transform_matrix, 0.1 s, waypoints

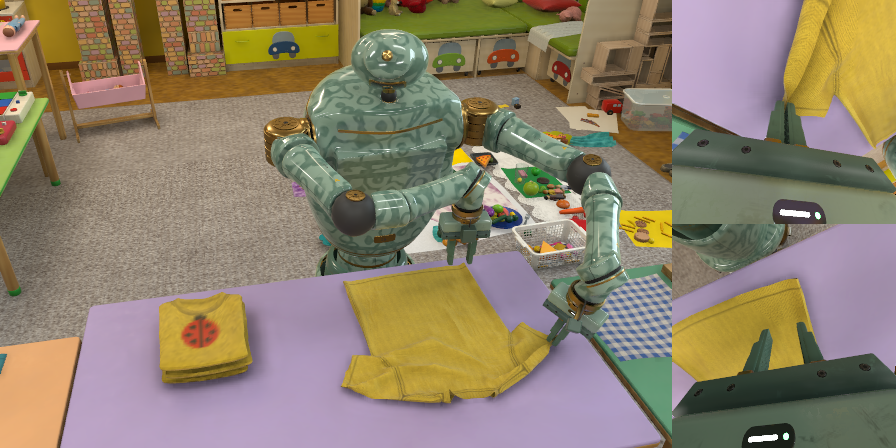R 358 124 811, -1 -1 -100, 16 99 -1, 36. L 614 236 767, -22 -15 -97, -80 -53 26, 3. Base. Camera 1423 -425 1683, -81 19 -55, 23 97 -1
right matrix: -0.988 0.157 -0.010 0.358 0.157 0.988 -0.008 0.124 0.008 -0.009 -1.000 0.811; gripper: 0.036
left matrix: 0.553 -0.805 -0.215 0.614 -0.833 -0.534 -0.146 0.236 0.002 0.260 -0.966 0.767; gripper: 0.003
base: 0.000 0.000 0.000

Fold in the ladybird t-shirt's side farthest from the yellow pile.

right matrix: -1.000 0.019 -0.006 0.322 0.019 1.000 -0.008 0.156 0.006 -0.008 -1.000 0.782
left matrix: 0.552 -0.805 -0.216 0.614 -0.834 -0.533 -0.146 0.236 0.003 0.261 -0.965 0.767; gripper: 0.000
